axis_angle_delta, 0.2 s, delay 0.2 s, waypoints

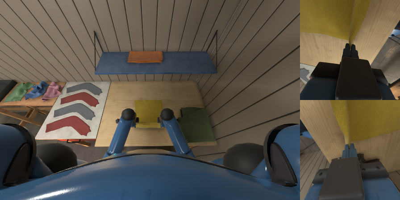R 359 -96 105, 12 0 -99, 99 0 12, 5. L 359 122 105, 12 0 -99, -99 0 -12, 6. Base. Head 0 58. Camera 99 0 857, 53 0 -85, 0 -100 0

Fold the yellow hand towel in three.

right position: 6.7 0.0 -1.2; rotation: -0.03 1.00 0.00 9.8; gripper: 0.2
left position: 6.6 0.0 -1.3; rotation: 0.04 1.00 0.00 9.5; gripper: 0.7
base: 0.0 0.0 0.1
head: 0.5 -0.1
